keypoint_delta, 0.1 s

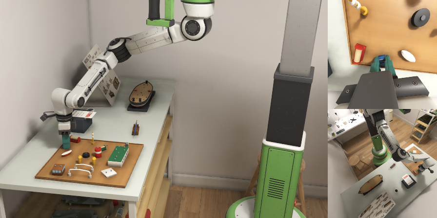R -416 829 1546, 0 100 0, 18 0 -98, 18. Base. Camera 1692, 1 39 92, 100 -2 0

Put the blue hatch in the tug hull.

R500495500501501495500501504 B500500500
